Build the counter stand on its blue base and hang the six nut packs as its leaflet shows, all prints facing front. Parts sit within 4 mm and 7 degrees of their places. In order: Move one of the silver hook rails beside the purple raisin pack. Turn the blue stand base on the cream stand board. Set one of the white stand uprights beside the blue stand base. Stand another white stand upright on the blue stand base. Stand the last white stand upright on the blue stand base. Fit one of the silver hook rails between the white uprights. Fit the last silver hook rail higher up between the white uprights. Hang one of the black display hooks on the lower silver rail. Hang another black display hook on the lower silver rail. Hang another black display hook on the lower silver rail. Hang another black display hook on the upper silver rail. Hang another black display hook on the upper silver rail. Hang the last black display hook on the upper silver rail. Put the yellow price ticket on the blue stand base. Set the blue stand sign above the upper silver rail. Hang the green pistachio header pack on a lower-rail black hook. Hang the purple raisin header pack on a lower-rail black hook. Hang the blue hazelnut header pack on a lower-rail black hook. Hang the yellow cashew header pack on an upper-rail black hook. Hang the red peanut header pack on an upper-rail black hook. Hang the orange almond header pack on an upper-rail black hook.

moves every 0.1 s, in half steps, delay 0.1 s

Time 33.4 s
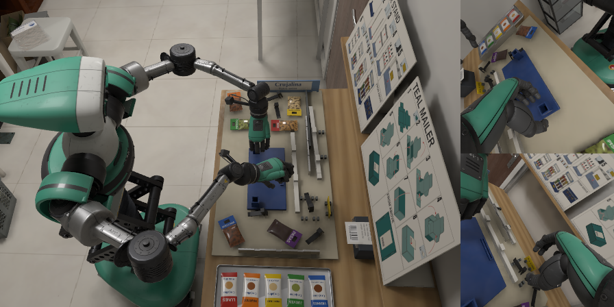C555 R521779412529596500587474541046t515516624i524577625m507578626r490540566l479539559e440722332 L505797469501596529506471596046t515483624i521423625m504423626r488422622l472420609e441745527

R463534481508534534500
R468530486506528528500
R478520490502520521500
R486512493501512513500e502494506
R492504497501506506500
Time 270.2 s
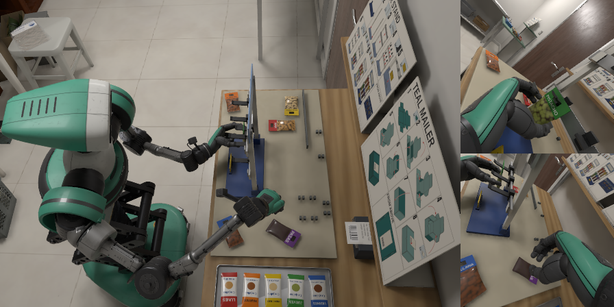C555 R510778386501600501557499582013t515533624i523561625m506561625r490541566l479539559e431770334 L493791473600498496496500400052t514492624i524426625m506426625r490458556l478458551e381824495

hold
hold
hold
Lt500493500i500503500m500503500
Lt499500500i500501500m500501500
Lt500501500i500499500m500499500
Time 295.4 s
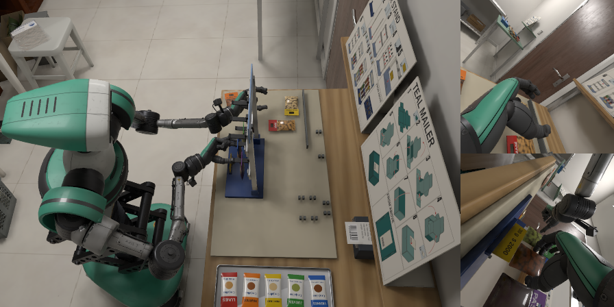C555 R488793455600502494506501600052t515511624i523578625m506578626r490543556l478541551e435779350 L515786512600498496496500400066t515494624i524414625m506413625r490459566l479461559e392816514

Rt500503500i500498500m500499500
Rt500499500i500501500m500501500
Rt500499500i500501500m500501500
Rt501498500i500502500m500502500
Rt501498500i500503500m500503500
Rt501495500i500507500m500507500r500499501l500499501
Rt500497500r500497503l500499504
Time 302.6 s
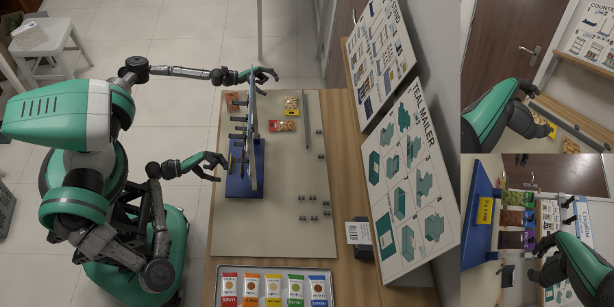C555 R475780420579548463558458570030t515524625i523569625m507569625r490540566l479539559e426788340 L524793537571540441429532437065t515493624i524414625m506413625r490459566l479461559e388774551

R517496453525520517500 L529510522523524514500e543486494
R523498453525520517500 L532510514526524515500e552494488
R529500452525520517500 L539512505529522516500
R533500451525518517500 L543508499528518514500
R535500450525518517500 L543508492528518514500
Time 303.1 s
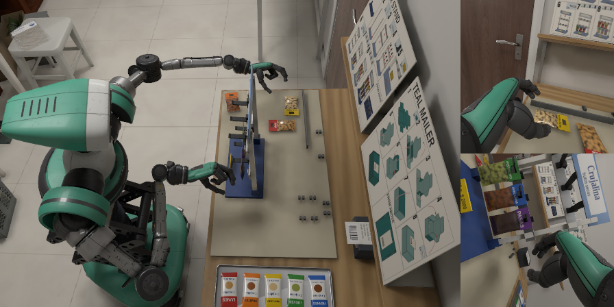C555 R482780407562570465576455547030t515524625i523569625m507569625r490540566l479539559e422789335 L534797539551563441414534462065t515493624i524414625m506413625r490459566l479461559e403772547

R537502449527516517500 L541506489529518516500
R540504448527516517500e486498478 L538504488531516515500
R544506446527516517500e487496480 L535502485531514515500
R547504447527518517500e489498485 L530500483531512517500
R547506447527518517500 L525498483531512517500
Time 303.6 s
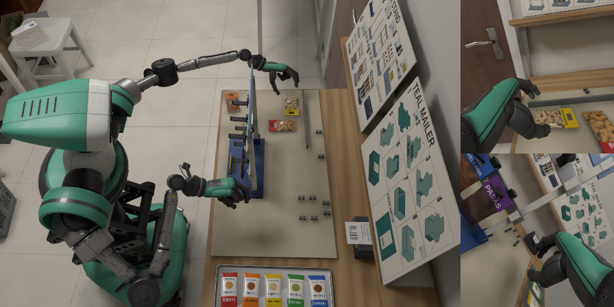C555 R493782393544586476589460522030t515524625i523569625m507569625r490540566l479539559e419789330 L542799536531584456405527485065t515493624i524413625m506413625r490459566l479461559e421769538

R547508447526516515500 L518496481530512518500
R549508446526516515500 L513494479530510520500
R550506445528516514500 L506490478532508519500
R549508446526516515500 L501490478532508519500
R540508456521512513500 L500496476532508519500
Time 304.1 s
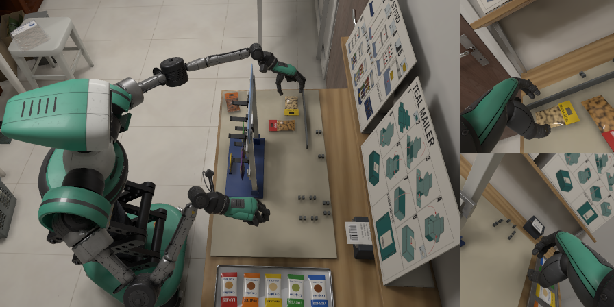C555 R506785379528596494596472500030t515524625i523569625m507569625r490540566l479539559e417789329 L544798531512598481401512500065t515493624i524413625m506413625r490459566l479461559e430762531

R531504467517510508500 L500506476530508518500
R516502482509506505500 L498522481523508514500
R505500496503502501500 L499532487516506511500
L499524494509502505500
hold
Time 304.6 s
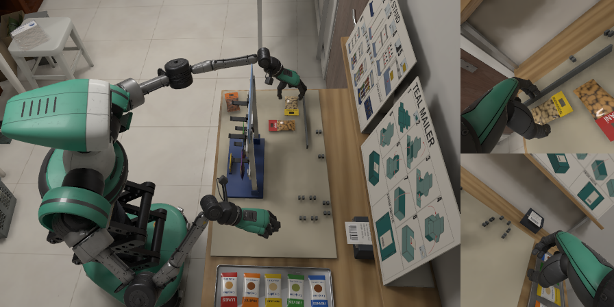C555 R509786376525597499597475495030t515524625i523569625m507569625r490540566l479539559e418789330 L544803527502600497400502506065t515493624i524413625m506413625r490459566l479461559e435760525

hold
L498498501
L500502500
L501522493500502500500
L503542488503504501500
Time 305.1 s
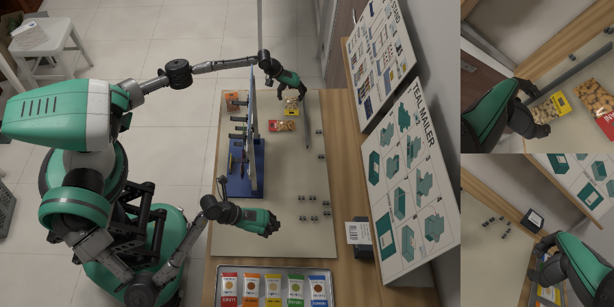C555 R509786376526597499597474495030t515524625i523569625m507569625r490540566l479539559e418789330 L544807527502600498400502507065t515493624i524413625m506413625r490459566l479461559e435761525

L504550489504504498500
L502544495502502499500
L498524501
Lm500498501
hold
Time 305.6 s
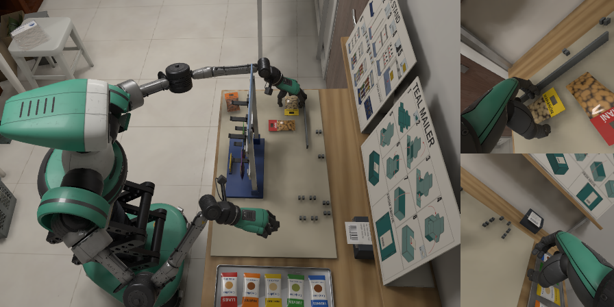C555 R509786376526597499596474495030t515524625i523569625m507569625r490540566l479539559e418789330 L544812526504600499400504508065t515493624i524413625m506413624r490459566l479461559e435764524

hold
Lt500497500i500503500m500502501
R503500501 Lt500495500i500505500m500504501
Lt500495500i500505500
Lt500495500i500505500m500505500
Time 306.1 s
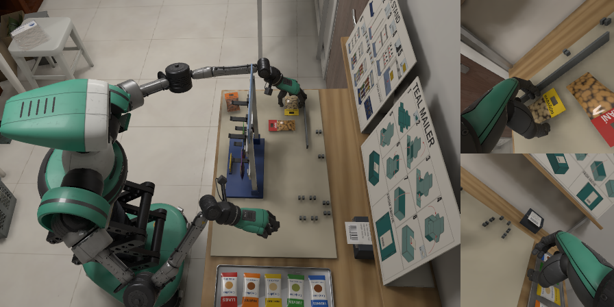C555 R509786376526597499596474495030t515524625i523569625m507569625r490540566l479539559e418789330 L545812526505600499400505508057t515489624i524418625m506415625r490459566l479461559e434765525

L498518501t500496500i500505500
Lt500496500i500505500
Lt500496500i500505500m500504501
Lt500496500i500505500m500504501
Lt499496500i500505500
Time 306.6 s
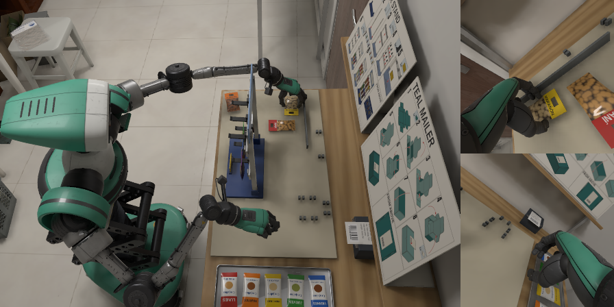C555 R509786376526597499596474495030t515524625i523569625m507569625r490540566l479539559e418789330 L545812526505600499400505508048t515483624i524425625m506417625r490459566l479461559e435765524

Lt500501500i500501500m500505500
Lt500498500i500501500m500501500
Lt501493499i499504499m499500500r500500498l500500498
L497508503i499505499m500497500r500500497
L496476502501500502500l501500497
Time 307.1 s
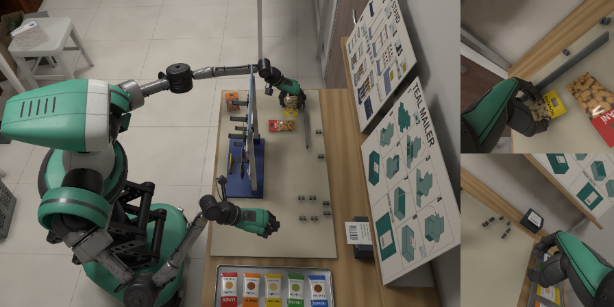C555 R509786376526597499597474495030t515524625i523569625m507569625r490540566l479539559e418789330 L544812525503600499400503508044t515481624i524425625m506420625r490459564l479461558e435764524

L496444502499500498500t500495499i499506499r500500497e490474522
L492436497498498494500t500495500i500505500m500503500r500500497l501499498
L484452494499496492500t500496500i500503500m500505500l500499498
L468464488497494484500t499502501i501499501m500501501r500500504l500500504
L455468482495492474500t499499501i501503501m500504501
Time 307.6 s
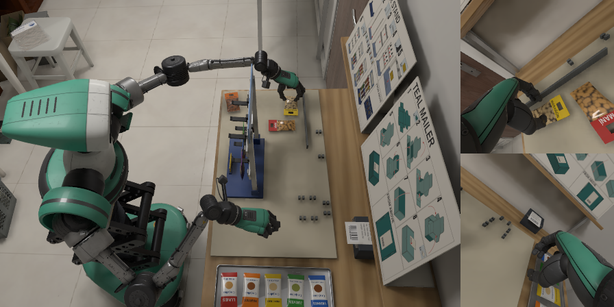C555 R509786376526597499597474495030t515524625i523569625m507569625r490540566l479539559e418789330 L540799524514599498401514504035t515476624i524431625m506422625r490460563l479461557e427761534

L447470479494492470500t499498500m500505500
L465482485495496483500t500496500i500505500l500500501
L488494492t500496500i500506500m500506500
Lt500497500i500506500m500505500
L502502499500500500500t500497500i500506500m500505500
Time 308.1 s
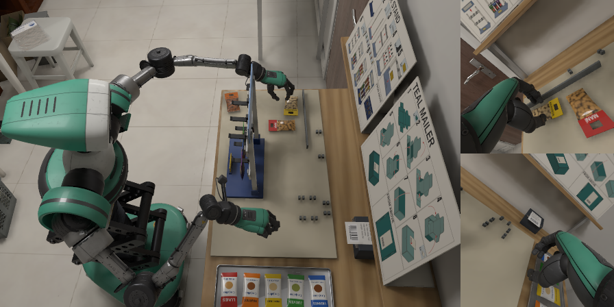C555 R509786376526597499597474495030t515524625i523569625m507569625r490540566l479539559e418789330 L534795521525597496403525501023t515471624i524438626m506430625r490460566l479461560e416761543

Lt500496500i500506500m500505500
Li500506500m500505500
Lt500497500i500506500m500505500
Lt500496500i499506499m500505500
Lt500496500m500505500
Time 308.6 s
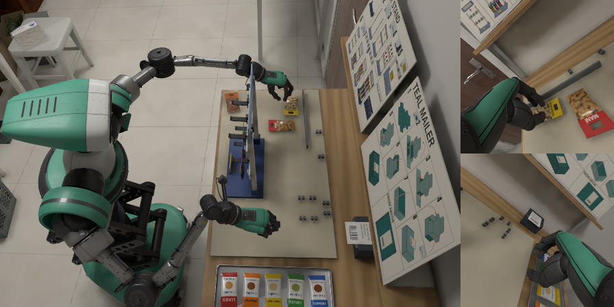C555 R509786376526597499597474495030t515524625i523569625m507569625r490540566l479539559e418789330 L534796521525597496403525500010t515467624i524447626m506437625r490460566l479461560e416761543

Lt500496500m500505500
Lt500496500i500501500m500505500
Lt500496500m500505500
Lt500506500i501487501m500496500
Lt500513500i501483500m500489500
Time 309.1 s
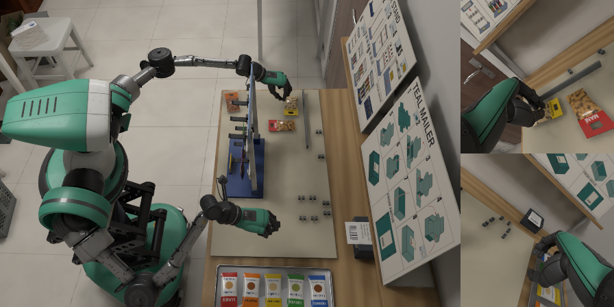C555 R509786376526597499597474495030t515524625i523569625m507569625r490540566l479539559e418789330 L534796521525597496403525500007t515464624i524443626m506441625r490460566l479461560e416761543

Lt500518500i501481500m500483500
Lt500519500i500481500m500482500
Lt500518500i499481500m500482500
Lt500518500i499481500m500482500
Lt500514500i500486500m500486500
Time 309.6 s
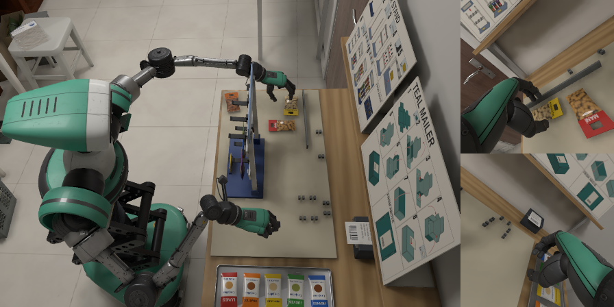C555 R509786376526597499597474495030t515524625i523569625m507569625r490540566l479539559e418789330 L534796521525597496403525500059t515490625i524416626m506416626r490460566l479461560e416761543

Lt500509500
hold
hold
L500498500
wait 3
L504500505501500502500
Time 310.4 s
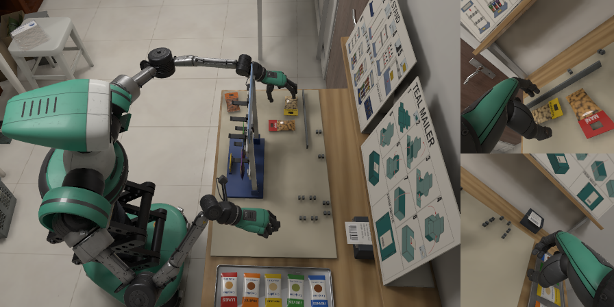C555 R509786376526597499597474495030t515524625i523569625m507569625r490540566l479539559e418789330 L535795521525597496403525500076t515499625i524408626m506408626r490460566l479461560e416761543

L509502511501502508500
L516504517502504514500
L520504520503506516500
L522504521503506516500
L522504521505504515500
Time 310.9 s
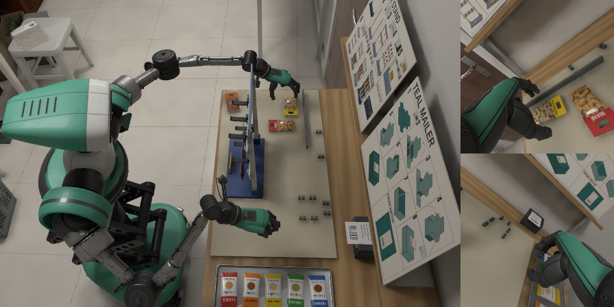C555 R509786376526597499597474495030t515524625i523569625m507569625r490540566l479539559e418789330 L539797526513599497401513505076t515499625i524408626m506408626r490460566l479461560e424760537

L520506522505504515500
L518510521504504514500
L513516516502504510500
L508522509501502506500
L504524505502500504500
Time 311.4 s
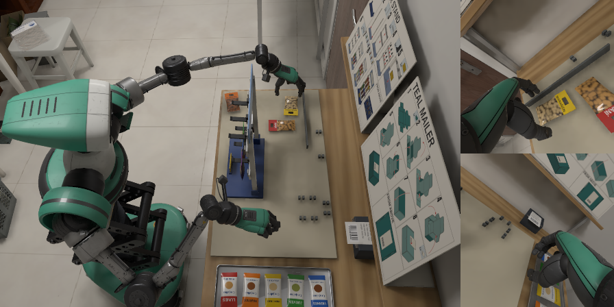C555 R509786376526597499597474495030t515524625i523569625m507569625r490540566l479539559e418789330 L542800530502600498400502509076t515499625i524408626m506408626r490460566l479461560e434759526

L501524502
L498518501
hold
L500502500
L500500500
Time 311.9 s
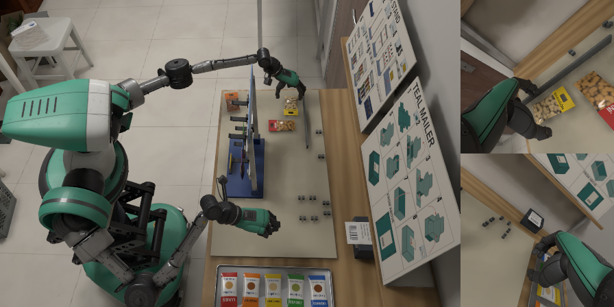C555 R509786376526597499597474495030t515524625i523569625m507569625r490540566l479539559e418789330 L543805530501600499400501508076t515499625i524408626m506408626r490460566l479461560e435760526

hold
L499506498
L499516498
L499522498
L499524498
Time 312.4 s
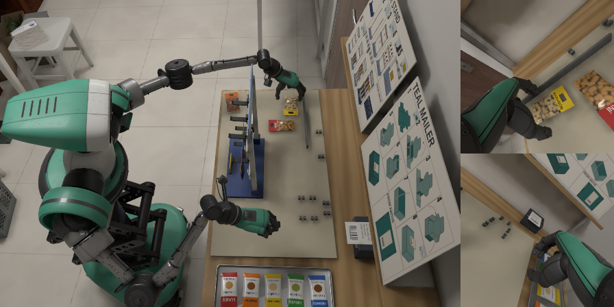C555 R509786376526597499597474495030t515524625i523569625m507569625r490540566l479539559e418789330 L543808530501600499400501508076t515499625i524408626m506408626r490460566l479461560e435762525

L497520499
L496512500
L494506501500498500500
L494508501
L492508501
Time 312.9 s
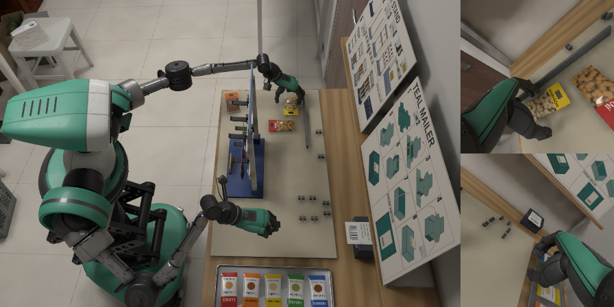C555 R509786376526597499597474495030t515524625i523569625m507569625r490540566l479539559e418789330 L542811530501600499400501508076t515499625i524408626m506408626r490460566l479461560e433764527

L489508500
L487506501
L487508501501500502500i499501500
L487508501i499502500m500503500
L487508501
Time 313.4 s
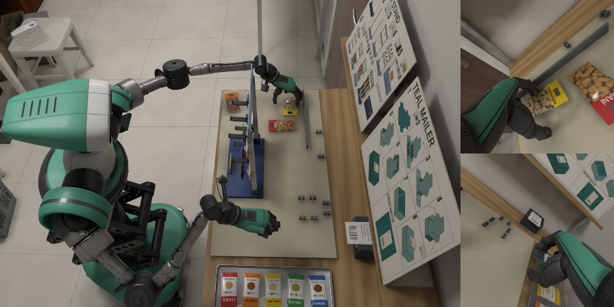C555 R509786376526597499597474495030t515524625i523569625m507569625r490540566l479539559e418789330 L539812530502600500400502508079t515499625i524405625m506405625r490460566l479461560e430764530

L490508502i500504500
Lm500505500
L498506496501502502500i500505500
L503506488501504502500m500505500
L505504482500504500500m500505501
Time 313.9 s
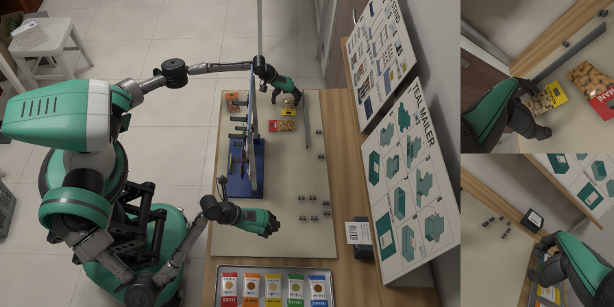C555 R509786376526597499597474495030t515524625i523569625m507569625r490540566l479539559e418790330 L539813530502600500400502508077t515499625i523407625m506407625r490460566l479461560e430765531

L506504480500504500500i500503501
L505504482500504500500
Li500501501m501501500
Li500498500m501499500
Lm500497500
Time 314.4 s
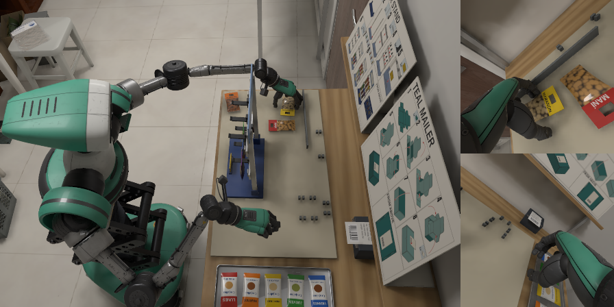C555 R509786376526597499597474495030t515524625i523569625m507569625r490540566l479539559e418790330 L540814526503600500401503511075t515499625i523409626m507409626r490460566l479461560e431765529

hold
Li500499500
hold
L502498499
hold
hold
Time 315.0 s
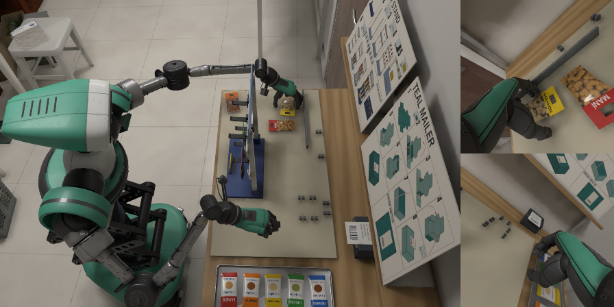C555 R509786376526597499597474495030t515524625i523569625m507569625r490540566l479539559e418789330 L540813526502600500401503511076t515499625i523408626m506408626r490460566l479461560e431765529

hold
L500502500500504500500t500496500i500504500m500504500
L502504499498506501500
L504504498498506501500
L504504498500504500500t500497500
Lt500491500i500502500m500504499r500500498l500500498
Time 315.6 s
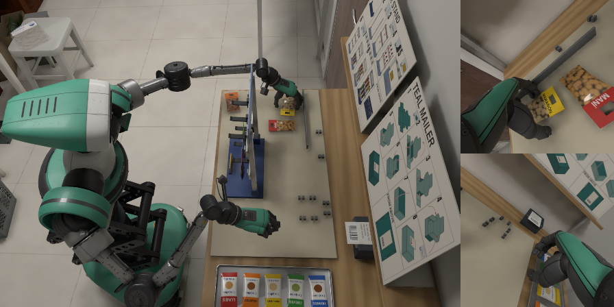C555 R509786376526597499597474495030t515524625i523569625m507569625r490540566l479539559e418789330 L541814526502600499401502515070t515497624i523412626m506412626r490460566l479461560e432765527

Lt500487500i500505500m500505499r500500497l501500497
Lt500487500m500505499
Lt500501500i500499500m500497501r500500502l500500502
Lm500496501r500500502l500500502
Lt500499500i500502500m500503501r500500503l500500502
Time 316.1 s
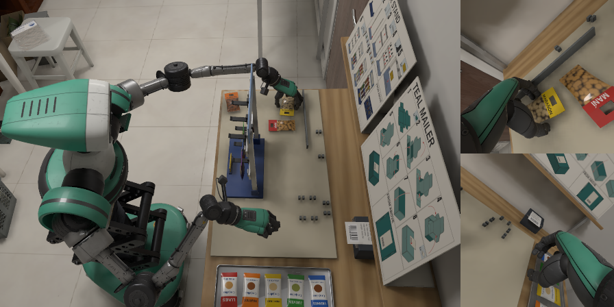C555 R509786376526597499597474495030t515524625i523569625m507569625r490540566l479539559e418790330 L541814526502600499401502515063t515491625i523414626m506413626r490460565l479461559e433765527

Lt500496500m500505500r500500501
Lm500505500
Li500504500m500506500
Lt500495500i500504500m500506500
Li500504500m500506500
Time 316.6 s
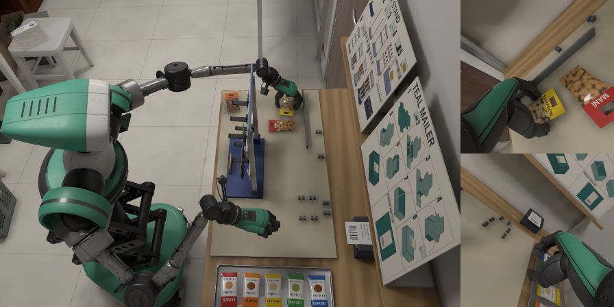C555 R509786376526597499597474495030t515524625i523569625m507569625r490540566l479539559e418789330 L541814526502600499401502515056t515491625i523420626m506421626r490460566l479461559e433765527

Lt500500499i500505500m500501500
Li500505500m500501499
Li500506500
Lt500495500i500501499m500503499
Lt501489500i500503499m500505499r500500498l500500498
Lt501485500i500505499m500506499r500500497
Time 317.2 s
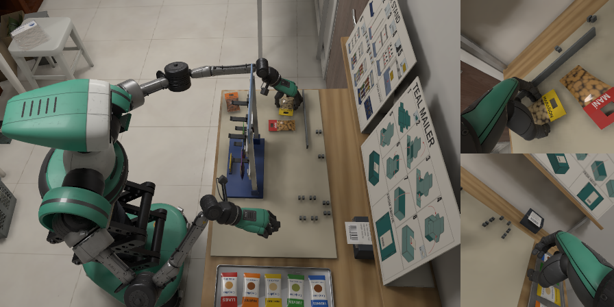C555 R509786376526597499597474495030t515524625i523569625m507569625r490540566l479539559e418789330 L541814525502600499401503515054t515492624i524424625m506423625r490460566l479461559e432766527

L498498501l501500497
L498472501i499506499m500506499r500500497
L498444501r500500497l501499497e496474511
L494442501498498496500e489474520
L485454500497494493500r500500497l500500498
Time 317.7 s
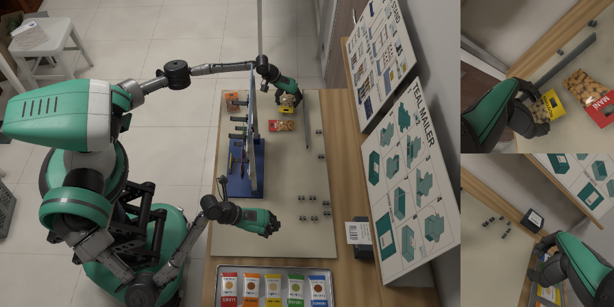C555 R509786376526597499597474495030t515524625i523569625m507569625r490540566l479539559e418789330 L541805526503600499401503515052t515490624i523424625m506423625r490460561l479460555e431762530

L470464506498488486500m500507499l500500498
L457464508497484477500r500499497l500500498
L446462506496480471500
L443462505495478469500
L443462503494480470500r499499498l500499499
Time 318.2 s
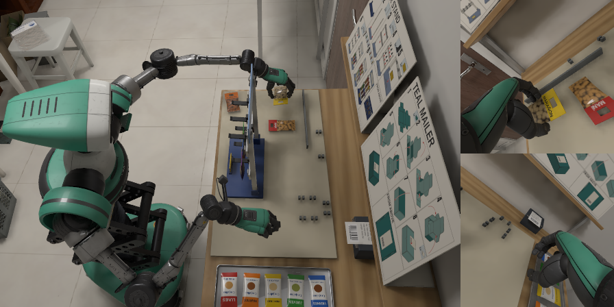C555 R509786376526597499597474495030t515524625i523569625m507569625r490540566l479539559e418790330 L530795528525597499403525498052t515490624i523424625m506423626r490459558l479460552e411760546

L444464501494480470500
L444464501494478470500
L444466501494478472500r500498499l500499499
L445466500494480470500
L446468495495480469500
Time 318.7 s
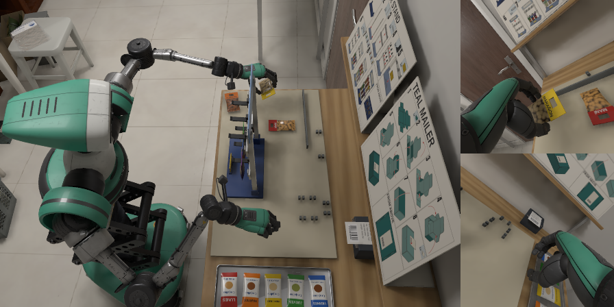C555 R509786376526597499597474495030t515524625i523569625m507569625r490540566l479539559e418790330 L516786529549587501415548479052t515490624i523424625m506423626r490457556l478459551e390754554

L447468488494480470500
L451470482493480468500
L452472475491480469500
L453472468490482467500
L455474456490484467500
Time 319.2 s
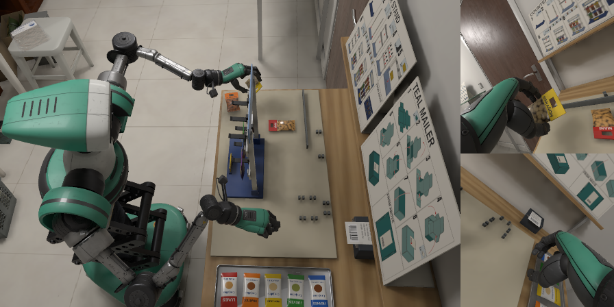C555 R509786376525597499597474495030t515524625i523569625m507569625r490540566l479539559e418790330 L503777524572569507438569462052t515490624i523424625m506423626r490457556l478458551e380749555

L459478446490484467500
L463480431487486466500
L466484417487490464500
L471488404486492467500
L477490397485492470500e600570470
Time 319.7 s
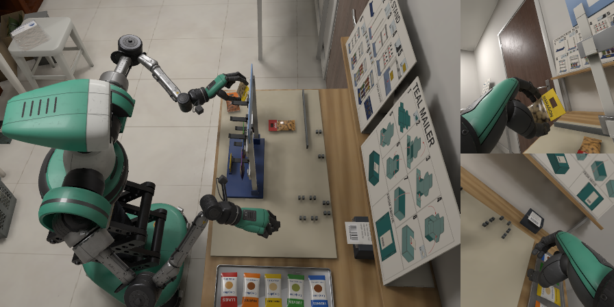C555 R509786376526597499597474495030t515524625i523569625m507569625r490540566l479539559e418790330 L492770506589543510468579448052t515490624i523424625m506424626r490457556l478458551e392758554

L477490392481494471500e608574453
L477488392477496473500e606574439
L477488397473498477500e598574425
L476484399470498480500e583584414
L477482407469500483500e559594405
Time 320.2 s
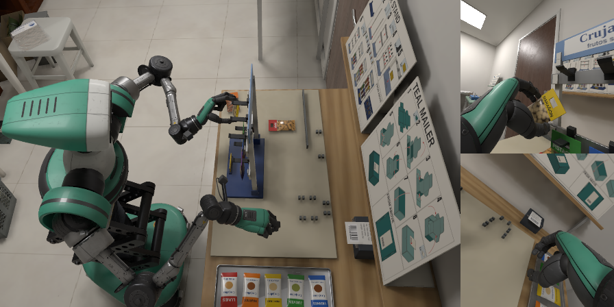C555 R509786376525597499597474495030t515524625i523569625m507569625r490540566l479539559e418789330 L485765475598520506490569428052t515490624i523424625m506424626r490457556l478458551e418779537

L477482416466500487500e538596401
L477482427464502487500t499486499i500505500m500507498e523588398
L478482433465502489500e511578399
L480482439464502492500e504566398
L481480441463504490500e498554400
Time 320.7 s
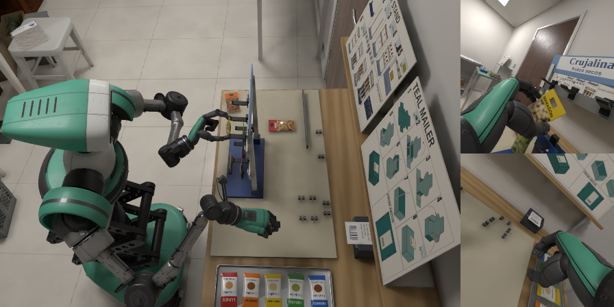C555 R509786376525597499597475495030t515524625i523569625m507569625r490540566l479539559e418789330 L480761456599512501495545411052t514490624i524424626m506423625r490457556l478458551e424801509

L483480442463504490500e494546400
L486480443464502492500e485540395
L491480443466502491500t502487499e475536393
L496482445466502491500e471528397
L511484456473502492500e475516417
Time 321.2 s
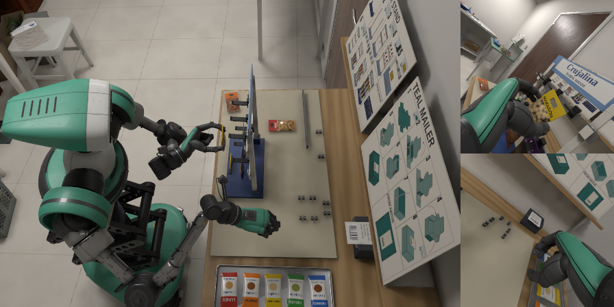C555 R509786376525597499597475495030t515524625i523569625m507569625r490540566l479539559e418790330 L476755439600502496496508400052t515490624i524424626m506423625r490457556l478458551e419812480

L521488469482500493500e489502446
L515494485489500496500
hold
L500498500
hold
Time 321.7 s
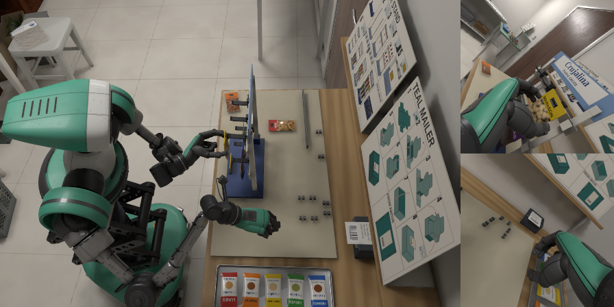C555 R509786376526597499597474495030t515524625i523569625m507569625r490540566l479539559e418790330 L479753435600499496496499400052t515490624i524424626m506423625r490457556l478458551e418812472

L501500502
L503502512498502501500
L504502520496504502500
L511502515
L520502506498500501500
L524504500
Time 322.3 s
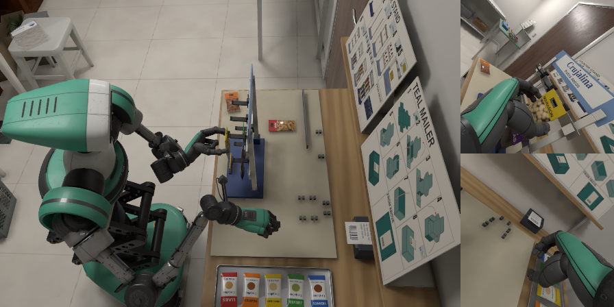C555 R509786376526597499597474495030t515524625i523569625m507569625r490540566l479539559e418790330 L482754438600499494494497400052t515490624i524424626m506423625r490457556l478458551e417813474

L525504498
L525504498
L524504500
L522506499
L514508498
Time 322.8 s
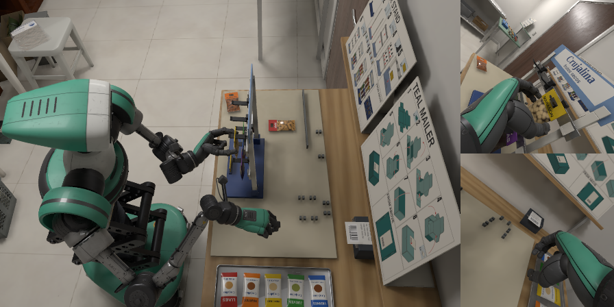C555 R509786376526597499597474495030t515524625i523569625m507569625r490540566l479539559e418790330 L489755438600499494494497400052t515490624i524424626m506423625r490457556l478458551e418812474

L506504499
hold
L500500500
hold
hold
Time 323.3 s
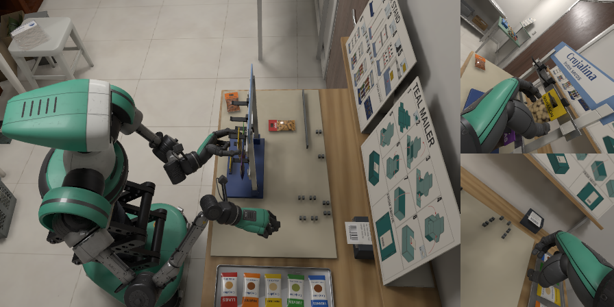C555 R509786376526597499597474495030t515524625i523569625m507569625r490540566l479539559e418790330 L490756437600499494494497400052t516490624i524424626m506423625r490457556l478458551e418812474

hold
Lt500493500i500503500m500504499
Lt499500500i500501500m500501500
Lt500501500i500499500m500499500
Lt500501500i500498500m500498500
Lt500502500i500497500m500497500
Lt500503500i500497500m500497500
Lt500505500i500491500m500492500r500502504l500501503
Lt500502500
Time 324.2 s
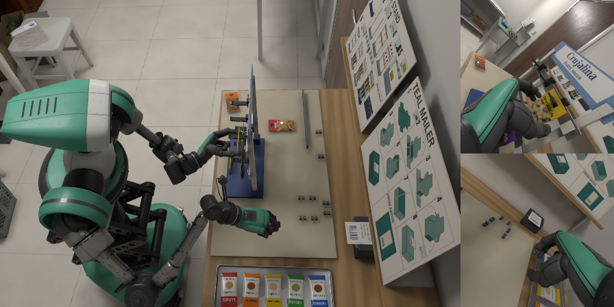C555 R509786376526597499597474495030t515524625i523569625m507569625r490540566l479539559e418790330 L490756437600500494494497400065t516496624i524416626m507416626r490458558l478459552e418812474

Lt500499500r500502507l501502506
Li500499500r500500504l500501504
Lr500500504l500500503
L499498498t499499500r500500502l500500502
Lr500500502
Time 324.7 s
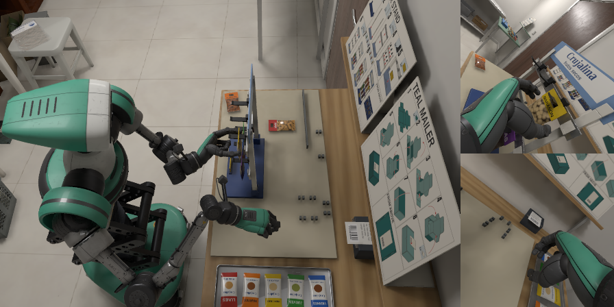C555 R509786376526597499597474495030t515524625i523569625m507569625r490540566l479539559e418790330 L490756437600500494494497400066t515494624i524413626m507413625r490459564l478460558e418812474

L498500496r500500502
L498500496l501500501
L497500497r500501501
L485498500r500501501e501500506
L466498502l500500501
